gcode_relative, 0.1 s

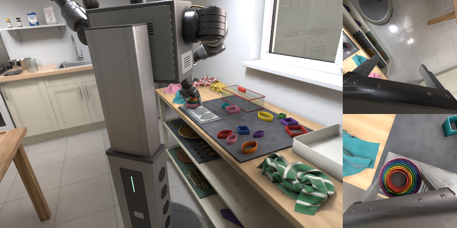R 567 -23 61, 41 -11 -91, -26 -97 0, 102. L 380 507 499, 0 0 -100, 0 100 0, 110. Base. Camera -730 -452 589, 83 38 -40, 39 -92 -8

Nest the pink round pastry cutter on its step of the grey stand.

T1 G91 G1 X-0.1 Y0.3 Z-2.7 A0.0 B0.0 C0.0 S96.5
